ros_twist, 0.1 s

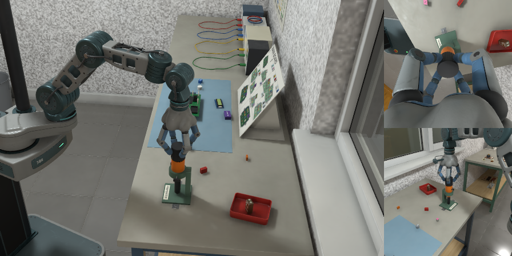R 632 158 207, 1 -1 -100, 78 -63 1, 41, tips 0 -30 156, 30 0 157, 0 30 157, -31 0 157. Camera 1153 -872 1059, -35 76 -56, 90 44 4

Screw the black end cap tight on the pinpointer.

twist: {linear: {x: 0.000, y: -0.001, z: -0.010}, angular: {x: -0.01, y: -0.01, z: -2.08}}
gripper: {position: 0.026}
thumb: {thumb_x: 0.000, thumb_y: 0.000, thumb_z: 0.000}
index: {index_x: 0.000, index_y: 0.000, index_z: 0.000}
middle: {middle_x: 0.000, middle_y: 0.000, middle_z: 0.000}
ring: {ring_x: 0.000, ring_y: 0.000, ring_z: 0.000}
